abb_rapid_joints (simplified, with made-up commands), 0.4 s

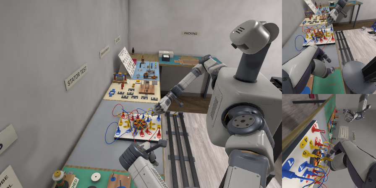R joints 62 85 -101 131 20 -2 -20, 424 -218 115, 77 13 -63, -11 99 7, 1, tips 16 36 124, 16 58 126, 7 45 64, -11 43 56, -22 41 51. L joints 54 72 -69 121 115 -58 -21, 344 179 156, -45 -21 -87, -42 91 0, 8, tips 15 -31 125, 15 -63 125, 6 -43 74, -10 -40 66, -21 -39 59. Torso joints 719. Base. Camera 300 658 744, 21 -85 -48, -97 -25 3
T_ROB_R: MoveAbsJ [62.0,84.9,-100.5,130.9,20.2,-1.7,-19.8], v10, fine, tool0;
T_ROB_R: g_MoveTo 0.8;
T_ROB_R: Set_thumb [16.2,35.6,124.3];
T_ROB_R: Set_index [16.0,57.9,125.7];
T_ROB_R: Set_middle [6.7,45.0,63.7];
T_ROB_R: Set_ring [-10.5,42.6,56.2];
T_ROB_R: Set_little [-21.6,41.2,51.4];
T_ROB_L: MoveAbsJ [54.4,72.3,-68.8,121.5,115.3,-58.4,-20.7], v10, fine, tool0;
T_ROB_L: g_MoveTo 7.7;
T_ROB_L: Set_thumb [15.1,-30.8,124.7];
T_ROB_L: Set_index [15.2,-63.5,125.4];
T_ROB_L: Set_middle [6.2,-43.4,74.1];
T_ROB_L: Set_ring [-10.0,-40.0,66.0];
T_ROB_L: Set_little [-21.0,-39.2,59.4];
Set_torso [719.0];
Set_base [0.0,0.0,0.0];

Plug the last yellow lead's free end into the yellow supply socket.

T_ROB_R: MoveAbsJ [21.3,84.6,-63.6,131.2,5.6,-1.2,-13.3], v500, fine, tool0;
T_ROB_R: g_MoveTo 0.0;
T_ROB_R: Set_thumb [17.1,42.8,122.2];
T_ROB_R: Set_index [17.1,49.7,122.8];
T_ROB_R: Set_middle [6.7,45.0,63.8];
T_ROB_R: Set_ring [-10.8,42.7,55.8];
T_ROB_R: Set_little [-21.0,41.1,51.7];
T_ROB_L: g_MoveTo 7.5;
T_ROB_L: Set_thumb [15.0,-30.9,124.7];
T_ROB_L: Set_index [15.1,-63.6,125.2];
T_ROB_L: Set_middle [5.9,-43.2,74.0];
T_ROB_L: Set_little [-21.2,-38.9,59.5];
Set_base [-0.1,0.0,0.0];
